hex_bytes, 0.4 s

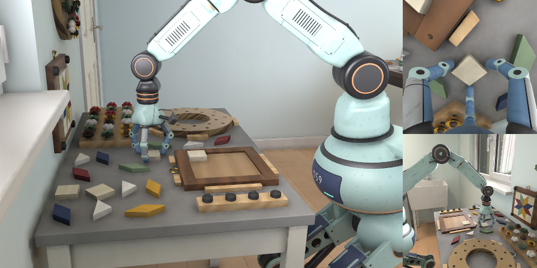R -143 427 1103, 0 100 0, -91 0 -41, 68, tips 0 -42 147, 36 21 147, -36 21 147. Base. Camera 443, 0 32 95, 100 -1 0

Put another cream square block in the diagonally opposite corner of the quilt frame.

800800800800800800B478008698007927BE8018657C8800800800800
